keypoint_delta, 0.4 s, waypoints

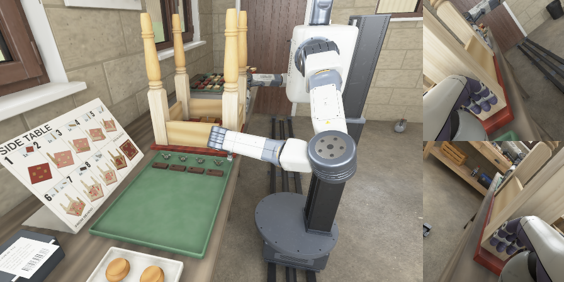R 175 478 1230, -9 94 -33, -22 -34 -91, 58, tips 15 10 124, 21 84 125, 5 81 125, -13 85 122, -28 87 109. L 67 477 785, 8 94 34, -22 35 -91, 58, tips 15 -9 124, 21 -84 126, 5 -81 125, -13 -85 122, -27 -87 110. Base. Camera 1284, -2 47 88, 100 3 0

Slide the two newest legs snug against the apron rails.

R492500500505502507503498493t500499500i500500500m497514500r500501500l500500500 L496502505498502492502498504t500500500i500500500m497486500r500500500 B500501500
